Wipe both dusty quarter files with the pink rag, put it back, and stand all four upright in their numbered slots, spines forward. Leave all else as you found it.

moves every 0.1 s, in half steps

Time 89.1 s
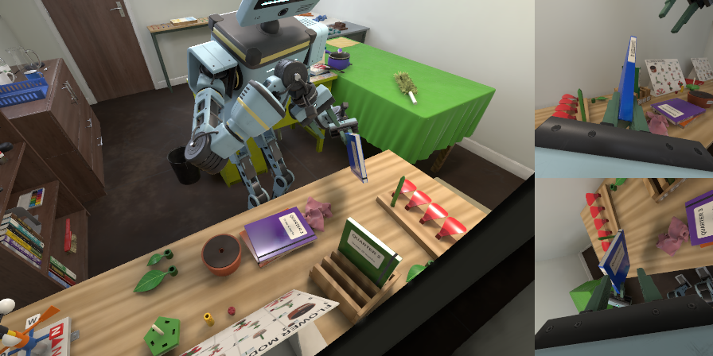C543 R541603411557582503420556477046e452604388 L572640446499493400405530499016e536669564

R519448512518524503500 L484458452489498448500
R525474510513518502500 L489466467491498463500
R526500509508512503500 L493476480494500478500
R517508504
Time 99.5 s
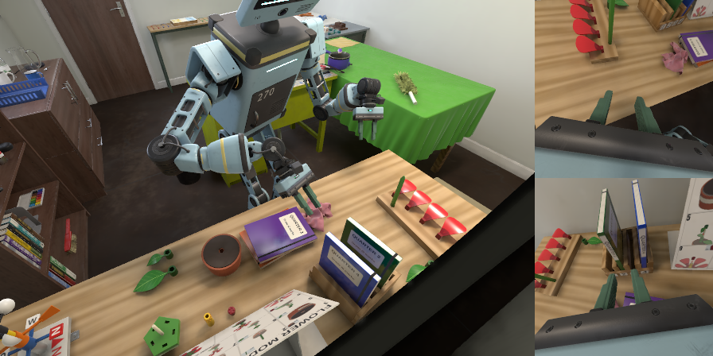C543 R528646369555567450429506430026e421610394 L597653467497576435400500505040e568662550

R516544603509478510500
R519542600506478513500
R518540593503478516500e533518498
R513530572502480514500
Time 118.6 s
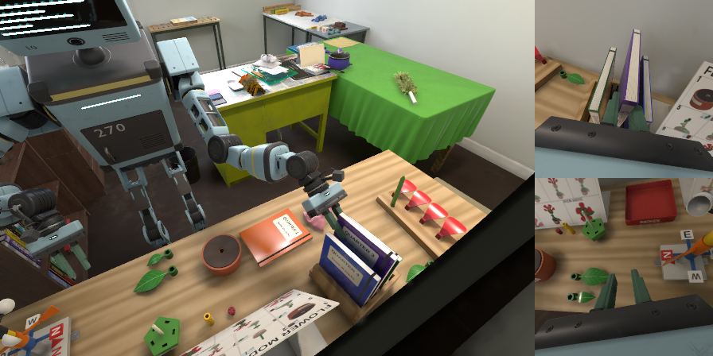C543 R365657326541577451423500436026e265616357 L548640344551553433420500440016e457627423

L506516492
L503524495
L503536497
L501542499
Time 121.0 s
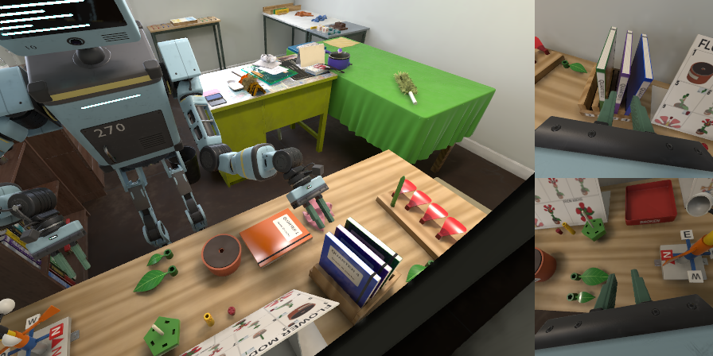C543 R365657327541577451423500436026e265616357 L535646357549552431417504444024e444643429

L427554538506530492495e464562559
L426570534510532496500
L427576532513530502496
L429582531516526509500
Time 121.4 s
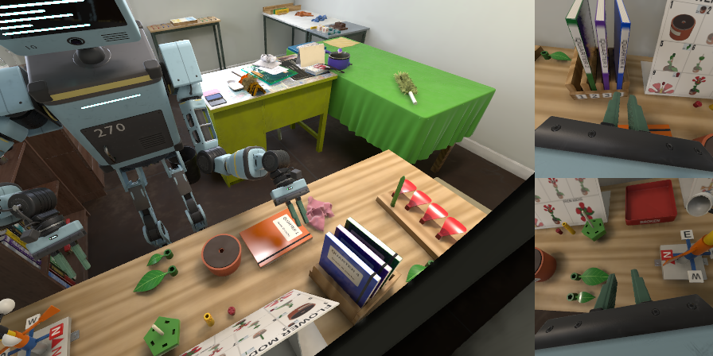C543 R365657327541577451423500436026e265616357 L520659365536556425407510464015e436654441

L430586530519524512500
L437588529522520515500
L444592528524516518500
L458584522522510515500
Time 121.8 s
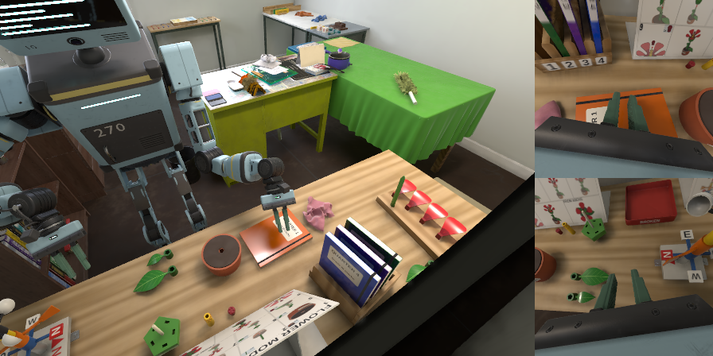C543 R365657327541577451423500436026e265616357 L506678372518571431402504479015e432659447

L472574517518506511500e499508517
L484556509512504508500
L491542505508502506500
L496524501
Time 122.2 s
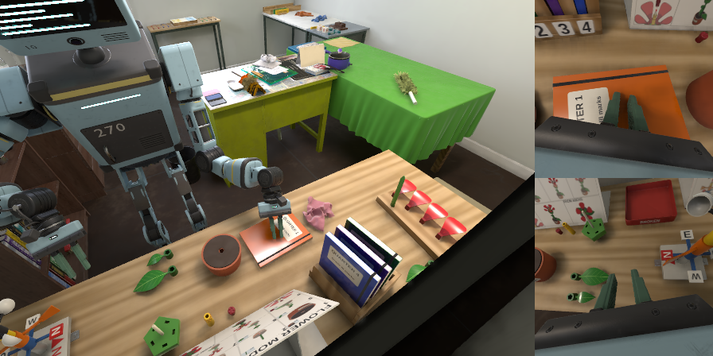C543 R365656327541577451423500436026e265616357 L502690374511578438402500482015e432660449

hold
hold
hold
hold
L494512508
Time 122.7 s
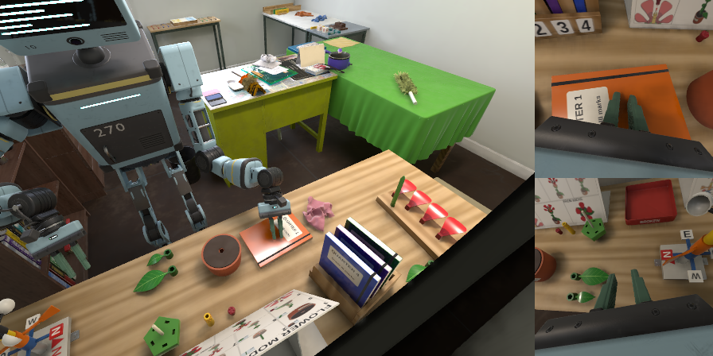C543 R365657327541577451423500436026e265616357 L502690374511578438402500482015e432660449

L490514519
L481514538504502502500
L474514558505502503500
L470514572507502505500
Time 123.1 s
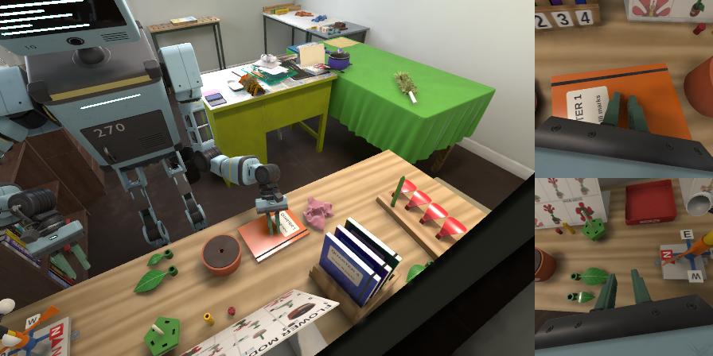C543 R365657327541577451423500436026e265616357 L499690381511578438401501483015e428663454

L473512578507504505500
L479512582507504505500
L484512584
L488510583505502503500
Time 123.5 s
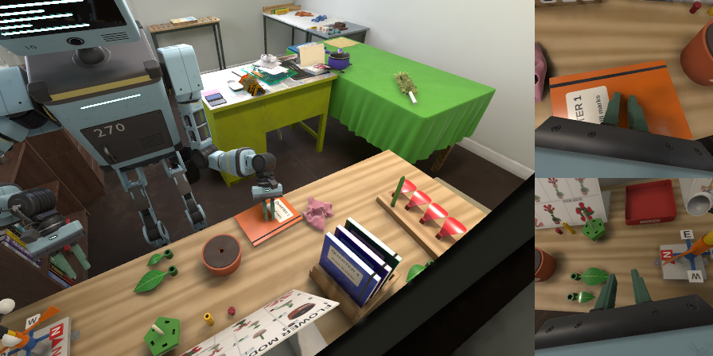C543 R365657327541577451423500436026e265616357 L494690397509579439401500486015e423666464

L491510577505502503500
L496510559505502503500
L498510540
L499510523
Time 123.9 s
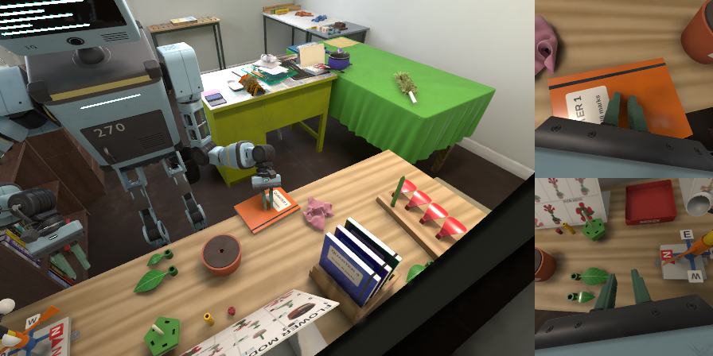C543 R365657327541577451423500436026e265616357 L493690409508580441401500488015e421668471

L499510511504500502500
hold
hold
L502492509497498505500
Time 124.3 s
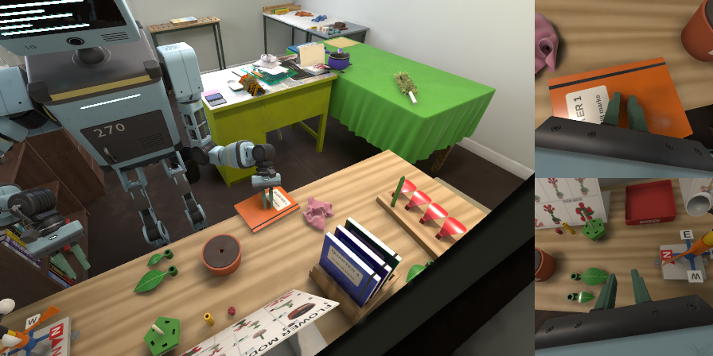C543 R365657326541577451423500436026e265616357 L493690410507580441401500488015e421668471

L505474512488498508500
L510444520472494511500
L509428535461490519506
L510434547455484524500
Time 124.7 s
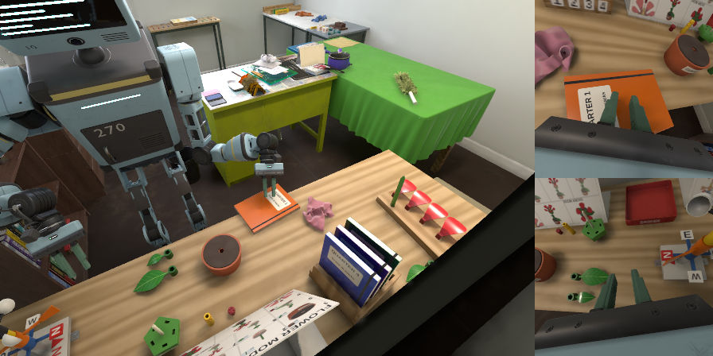C543 R365656327541577451423500436026e265616357 L495678416503566425402486484021e422668471

L509448556454480530508
L509466561458476534500e494504521
L510480563462476539507e494504535
L509492561466476543500
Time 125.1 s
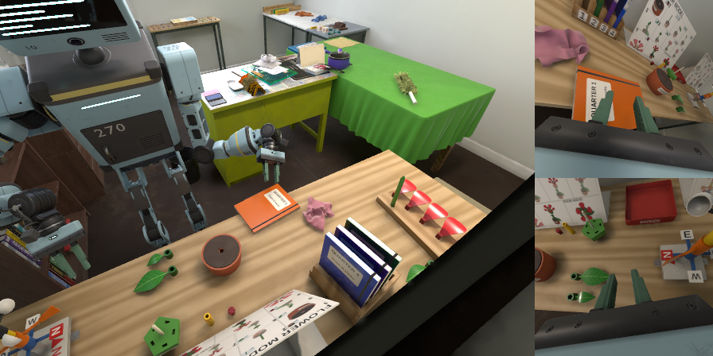C543 R365656327541577451423500436026e265616357 L497671429503541409414455477036e420668475

L508502557470476545506
L507512553473478548500e493502519
L505520551476482551500e496504535
L504528547477484552500
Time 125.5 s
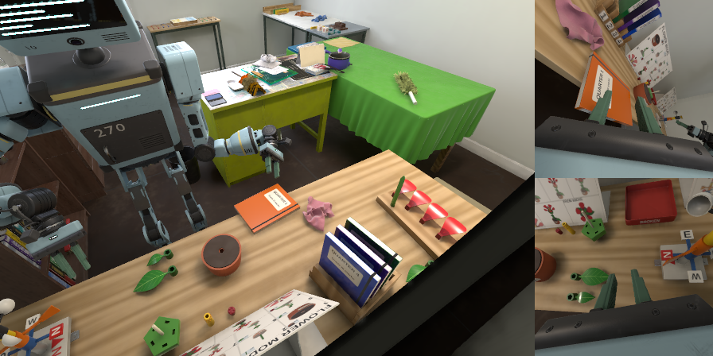C543 R365657327541577451423500436026e265616357 L498674441505524403441423477042e419669480

L505536539477486552500
L504544531477490552500
L503552527478494551503e513498521
L500560518480496550500e514498531
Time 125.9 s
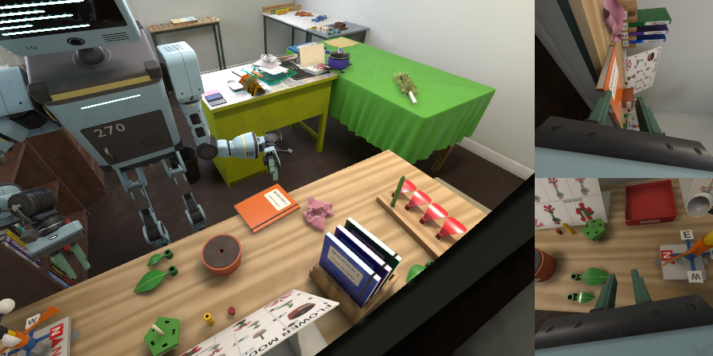C543 R365656326541577451423500436026e265616357 L500684447505510401477403489045e421669483

L501564510480496547500
L500556503485498535500
L501540499490500522500
L500522497
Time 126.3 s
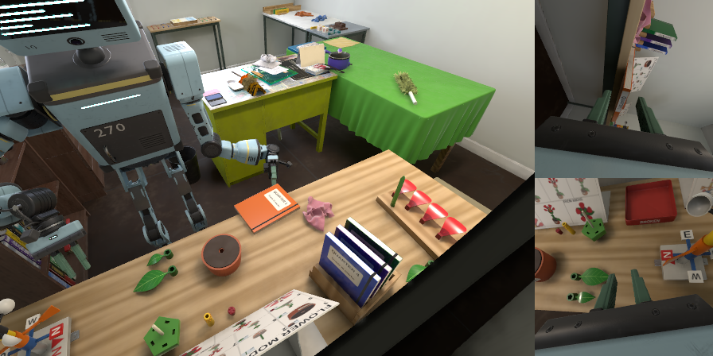C543 R365657327541577451423500436026e265616357 L500694448505500400500400500045e425668486

L500506500500500503500
hold
hold
L501496483500500500497
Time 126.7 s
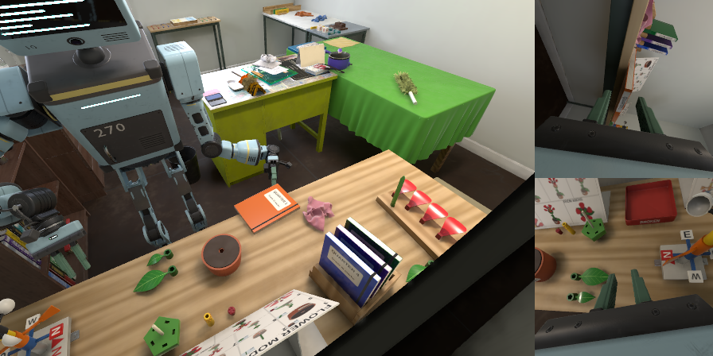C543 R365657327541577451423500436026e265616357 L500694448505501400500400499044e426668486

L502492466499500499489
L502494445
L503496434501502499496
L504498441
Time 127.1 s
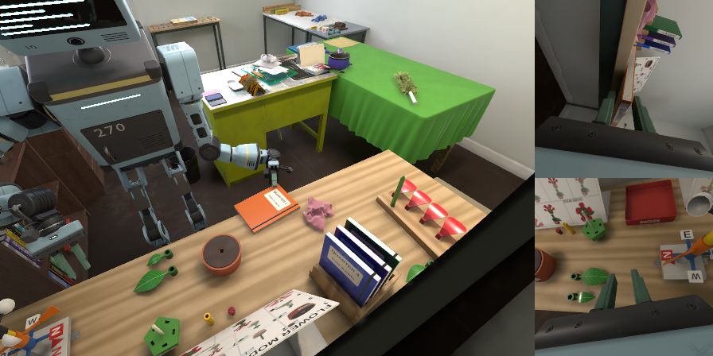C543 R365657326541577451423500436026e265616357 L500693436504501400500400499030e425668480

L503500458500500500500
L501500477
hold
hold
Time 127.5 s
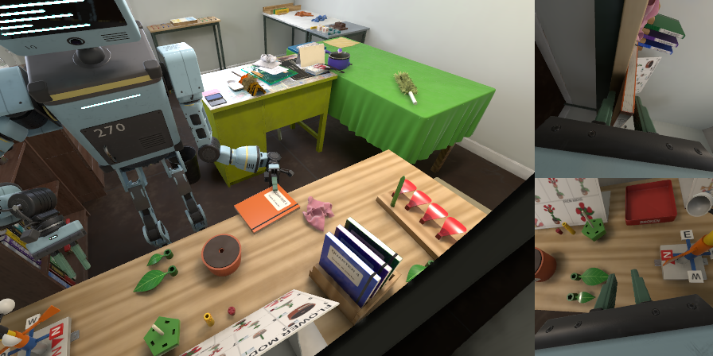C543 R365657327541577451423500436026e265616357 L501693432505500400500400500030e425668477

L500500500500500500470
hold
hold
hold
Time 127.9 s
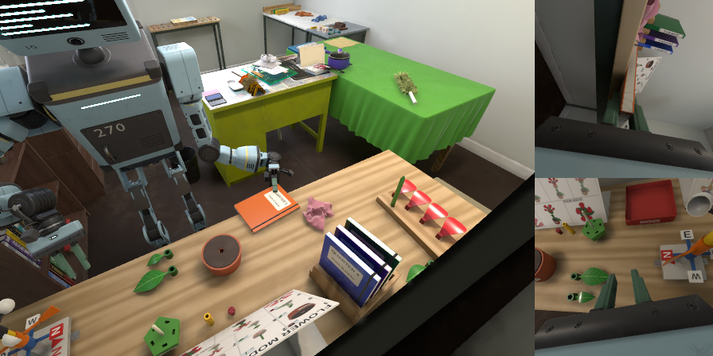C543 R365657327541577451423500436026e265616357 L501693432505501400499400499016e425668477

hold
hold
L503482497500498494500
L509460495501494483500
L516434488503492468500
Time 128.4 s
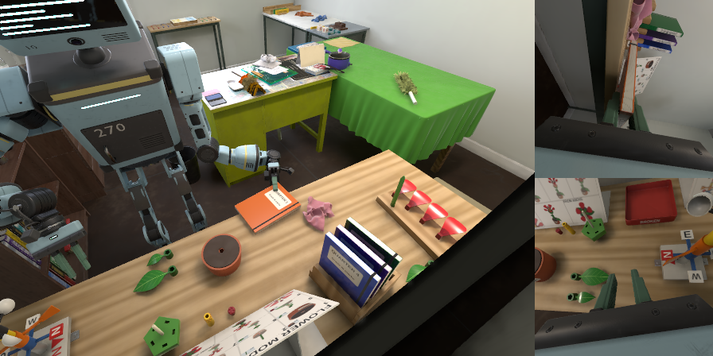C543 R365657327541577451423500436026e265616357 L501690431507502400493400497016e423668476

L519414483504490456500
L524406479503490449500e490498471
L525410477505492448500e500496470
L526414475506494447500e509496476
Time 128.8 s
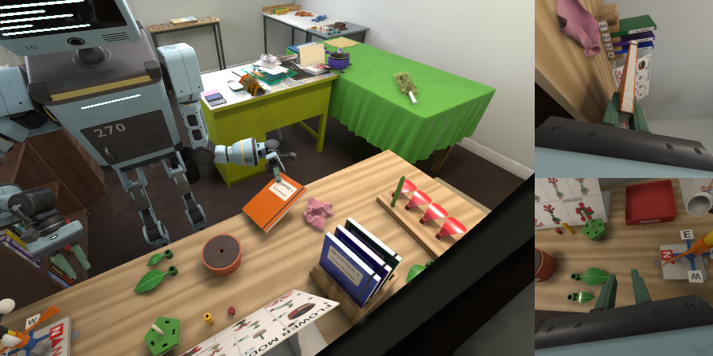C543 R365657326541577451423500436026e265616357 L506671427515504401458410490016e420668471

L526418472509496447500e517496483
L529420469512498447500e525496486
L530422468515500447500e533494486
L532422464519500449500
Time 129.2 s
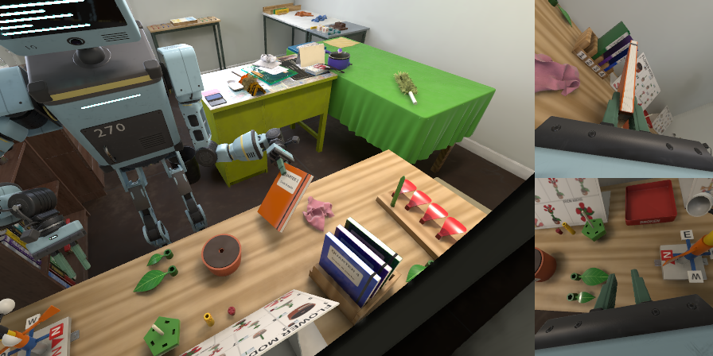C543 R365656327541577451423500436026e265616357 L512654420519508402426435481016e426667468

L536424460521500452500
L540426454527498455500
L544428450532496461500
L549430443537492467500
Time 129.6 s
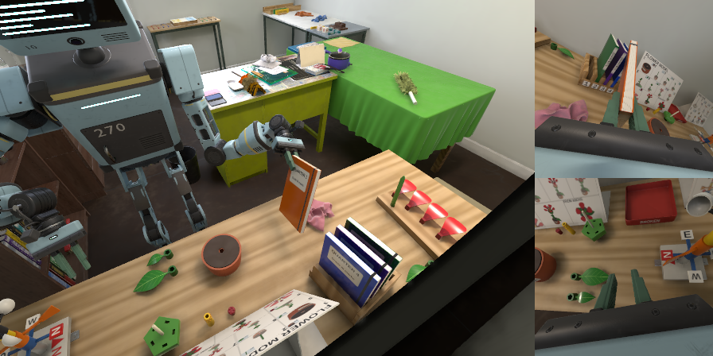C543 R365657327541577451423500436026e265616357 L520639410525522406410469469016e438664466

L553434439540486473500
L556442437541478483500e573456449
L561450433537472491500e554444410
L563464426527472495500e528438387
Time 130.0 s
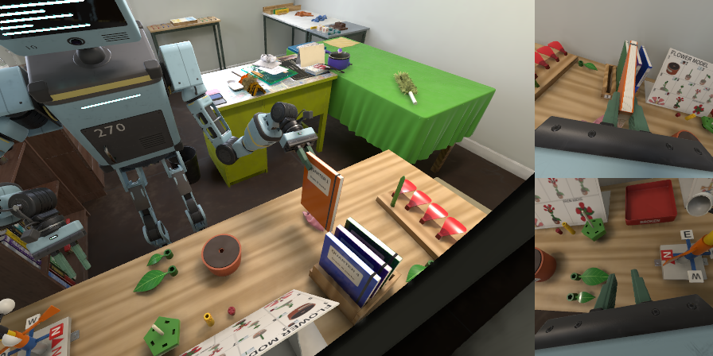C543 R365657327541577451423500436026e265616357 L532627396543545422414495449016e454654454

L560478417517478498500e510434390
L560494414508488501500e511436413
L561500412
L562506413
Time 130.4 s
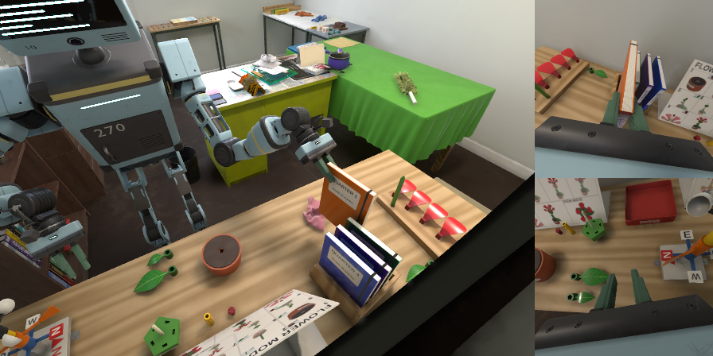C543 R365657326541577451423500436026e265616357 L546625378552552432420501440016e458640436

L563504415
L557504420499500499500
L550504429
L536502447
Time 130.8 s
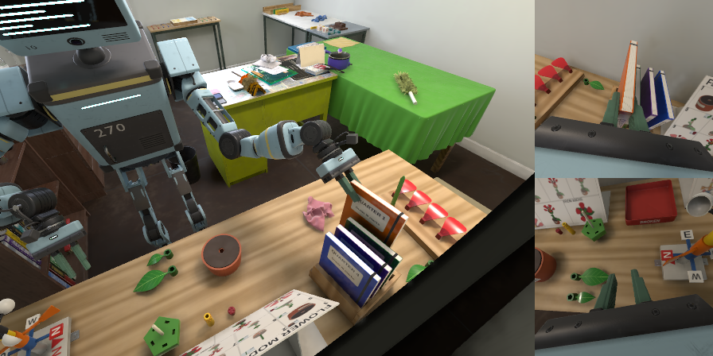C543 R365657326541577451423500436026e265616357 L560626361552551432420501440016e466626430

L522502464
L508502482
hold
hold
hold
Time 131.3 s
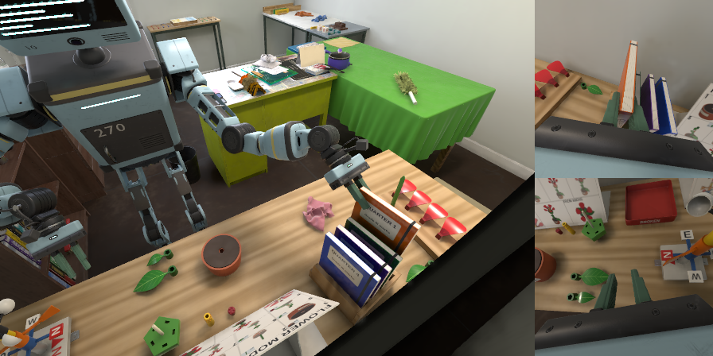C543 R365657327541577451423500436026e265616357 L563626357552552432420501440016e469621429

L499500499
L500506500
L503516500
L503528500
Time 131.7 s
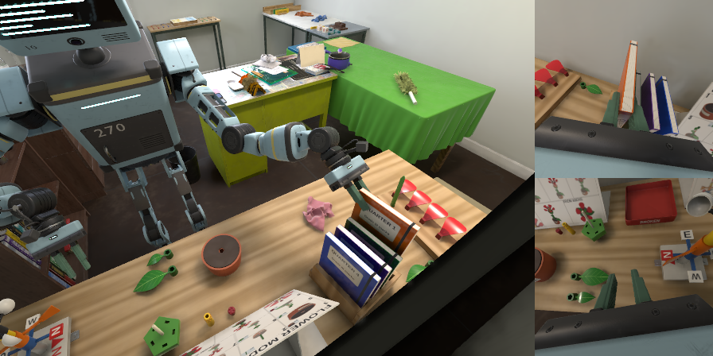C543 R365657326541577451423500436026e265616357 L563628357552551432420500440016e469621429

L503534497
L505532493
L508526491
L506520489
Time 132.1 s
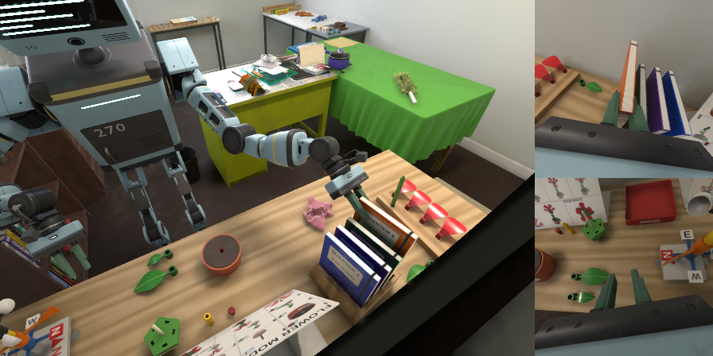C543 R365657327541577451423500436026e265616357 L564635355552551432420501439016e469621430

L506514489
L503518492
L502530496
L500540497
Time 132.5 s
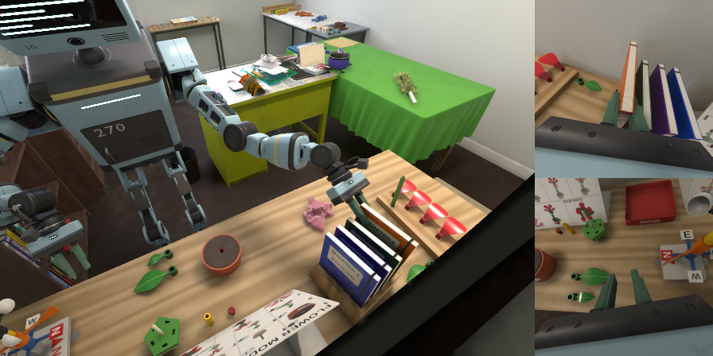C543 R365656327541577451423500436026e265616357 L565640354552552432421501439016e471620430

L500540500
L499530501497502500500
L496522501
L497512500
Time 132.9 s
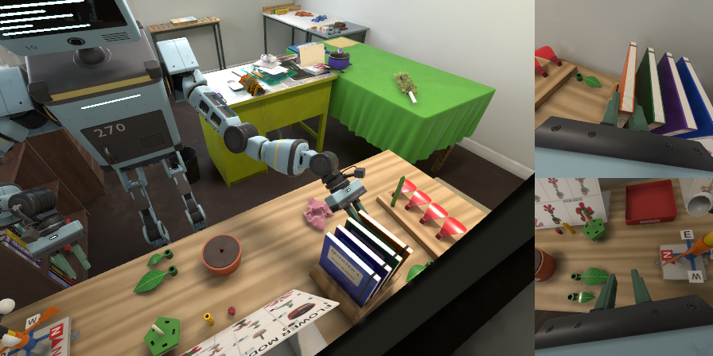C543 R365657327541577451423500436026e265616357 L566647354552551432420501439016e470622431

hold
hold
hold
L500500500499500499500
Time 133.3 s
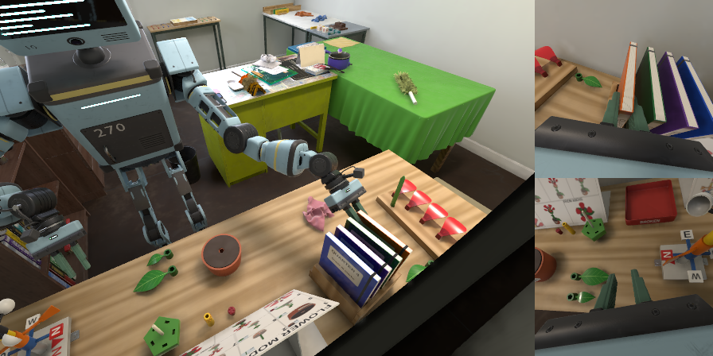C543 R365657327541577451423500436026e265616357 L565647354553551432420501439016e470622431

hold
L501498499500500500500
hold
hold
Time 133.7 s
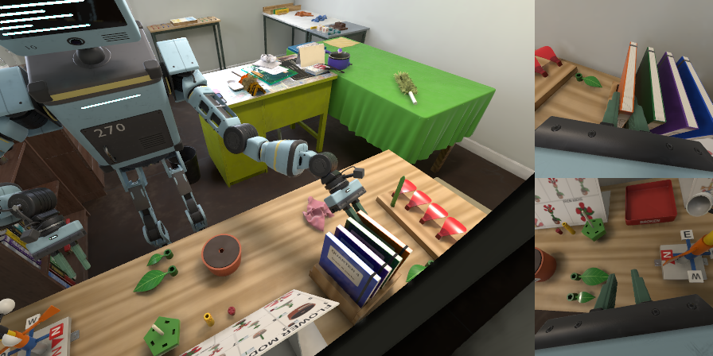C543 R365657327541577451423500436026e265616357 L565647354553551432421501439016e470623431

L500500500
hold
L500498500
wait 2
L500500500500500500510
hold
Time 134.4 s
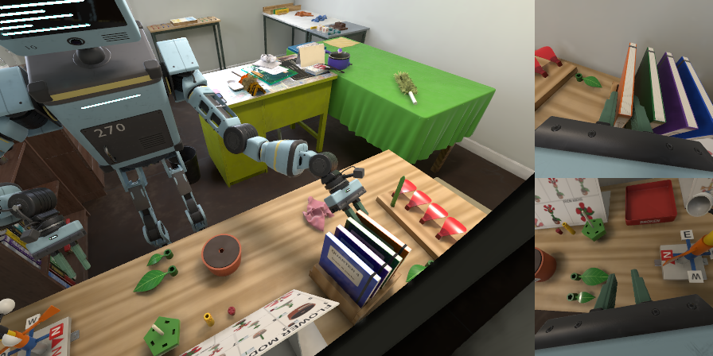C543 R365656327541577451423500436026e265616357 L565647354553551432421501439026e470623431

hold
hold
hold
L494496508501500501500
L483488520
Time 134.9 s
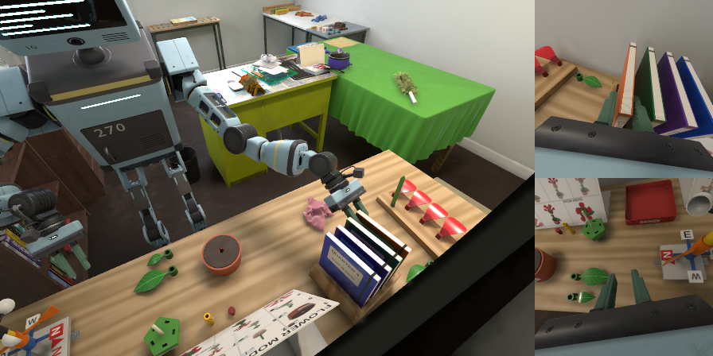C543 R365657327541577451423500436026e265616357 L565647355552551432421501439026e469624431

L470476535500502503500
L459464550
L448466556501504501500
L433482554505514503500
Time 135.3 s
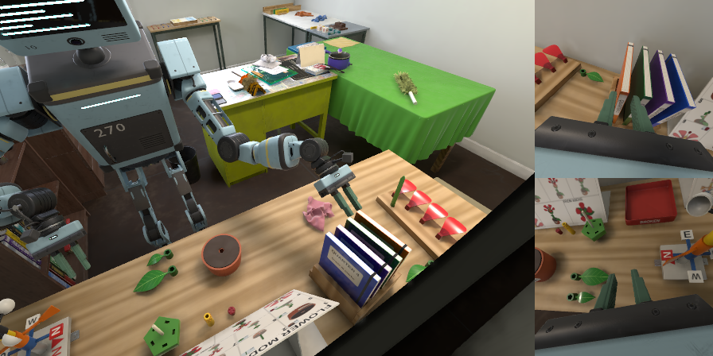C543 R365657327541577451423500436026e265616357 L556640365551552431419500441026e461635433

L415502546511526506500
L401518537515532508500
L395528529518536508500e474542531
L391530527521538508500
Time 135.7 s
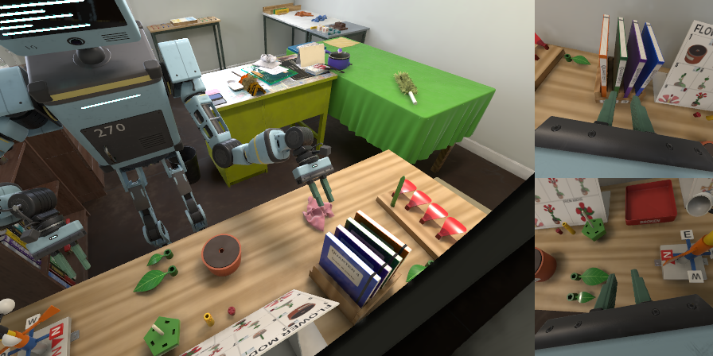C543 R365657327541577451423500436026e265616357 L536643373533561428409502459026e454645439

L393530528521540508500
L398530524519540510500
L411528520519534510500
L434522516518528508500
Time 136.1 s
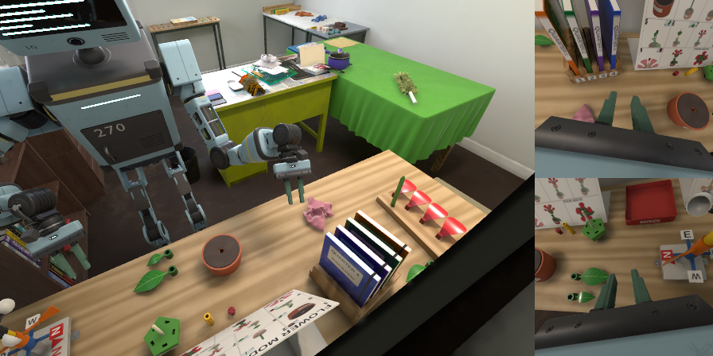C543 R365657327541577451423500436026e265616357 L515649379511573432401501485026e450651444

L458514510512520505500
L481508506505510503500
hold
hold
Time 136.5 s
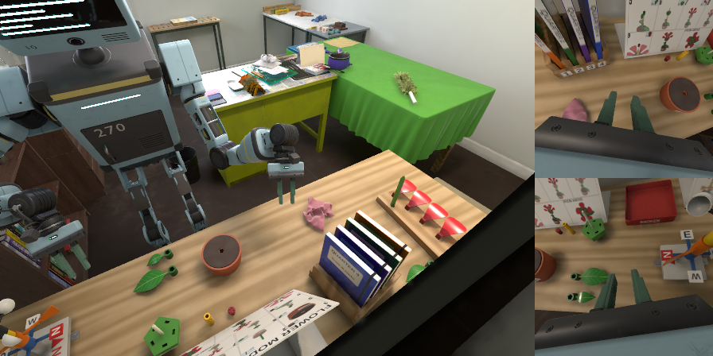C543 R365657327541577451423500436026e265616357 L509651381503577436400499494026e450651444

hold
hold
hold
hold
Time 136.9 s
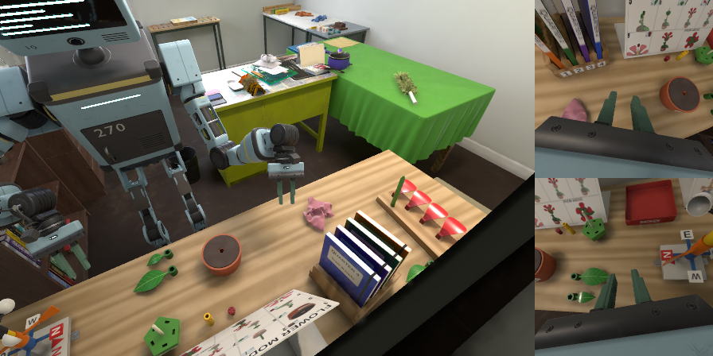C543 R365657327541577451423500436026e265616357 L509651381503577436400499494026e450651444

hold
hold
hold
hold
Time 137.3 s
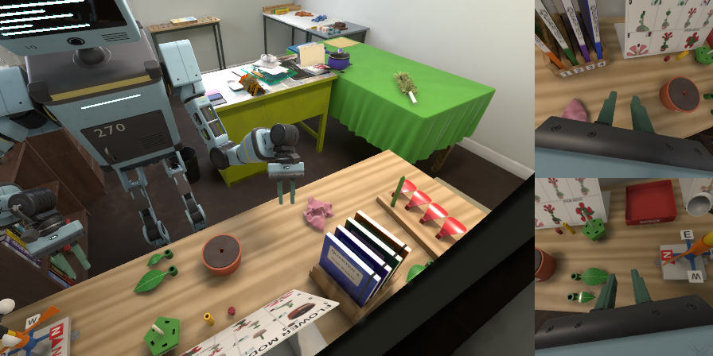C543 R365657327541577451423500436026e265616357 L509651381503577436400499494026e450651444

done
